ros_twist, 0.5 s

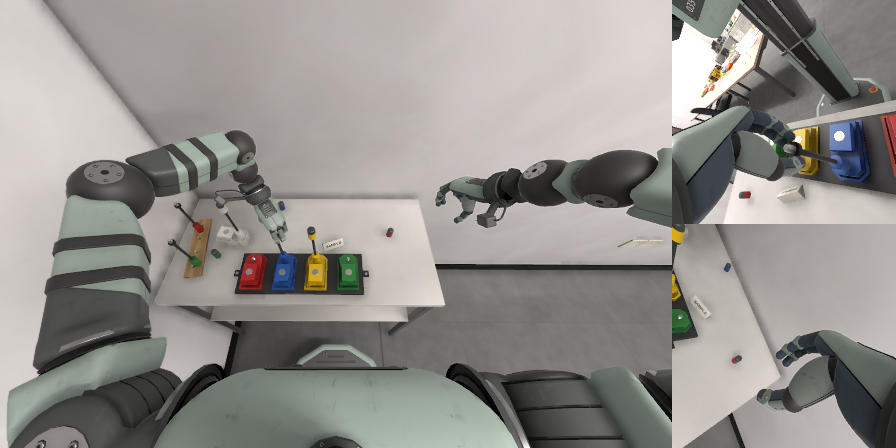R 450 -272 1131, 0 1 -100, 91 42 0, 43, tips 13 11 104, 20 67 106, 6 67 105, -8 34 55. L 456 171 1005, 0 0 -100, 77 64 0, 20, tips 12 -23 105, 20 -56 105, 5 -54 106, -8 -34 55. Base. Head 0 56. Camera 126 -1 1556, 56 0 -83, 0 -100 0

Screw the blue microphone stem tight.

right_twist: {linear: {x: 0.000, y: 0.000, z: 0.000}, angular: {x: 0.00, y: 0.00, z: 0.00}}
right_gripper: {position: 0.044}
right_thumb: {thumb_x: 0.000, thumb_y: 0.000, thumb_z: 0.000}
right_index: {index_x: 0.000, index_y: 0.000, index_z: 0.000}
right_middle: {middle_x: 0.000, middle_y: 0.000, middle_z: 0.000}
right_ring: {ring_x: 0.000, ring_y: 0.000, ring_z: 0.000}
left_twist: {linear: {x: 0.000, y: 0.000, z: 0.000}, angular: {x: 0.00, y: 0.00, z: 0.00}}
left_gripper: {position: 0.000}
left_thumb: {thumb_x: 0.001, thumb_y: -0.015, thumb_z: -0.004}
left_index: {index_x: -0.001, index_y: 0.007, index_z: -0.001}
left_middle: {middle_x: 0.000, middle_y: 0.008, middle_z: -0.001}
left_ring: {ring_x: 0.000, ring_y: 0.000, ring_z: -0.004}
cmd_vel: {linear: {x: 0.000, y: 0.000}, angular: {z: 0.000}}
head: {pan: 0.00, tilt: 0.00}
